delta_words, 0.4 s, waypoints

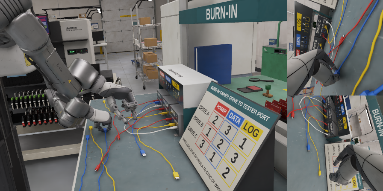R -72 316 819, 41 82 -39, 70 -1 72, 15, tips 15 29 134, 17 72 136, 7 47 80, -11 43 71. L -237 507 1177, -9 81 58, -99 0 -16, 1, tips 17 -39 134, 17 -65 136, 7 -48 72, -11 -44 63. Base. Camera 523, -2 28 96, 100 7 0

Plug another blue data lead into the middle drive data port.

R right 0 close 1t500500501i500500500m500500500r500500500 L right 1 up 28 near 8 tipnear 1 cw 4 close 1t500489497i502515495m500499495r500499497 B500500500
